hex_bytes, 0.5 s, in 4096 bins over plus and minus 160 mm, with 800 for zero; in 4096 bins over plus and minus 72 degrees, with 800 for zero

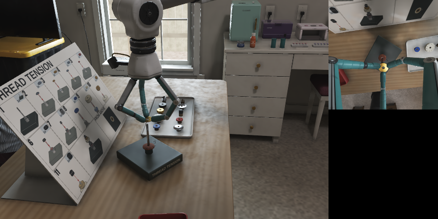R -54 393 681, 0 100 0, 73 0 68, 19, tips 0 -15 166, 15 8 166, -14 7 167. Base. Camera 494, -1 45 89, 100 3 0

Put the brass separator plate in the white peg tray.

A6BC428928068027E0F9A800800800800800800800800800800800800
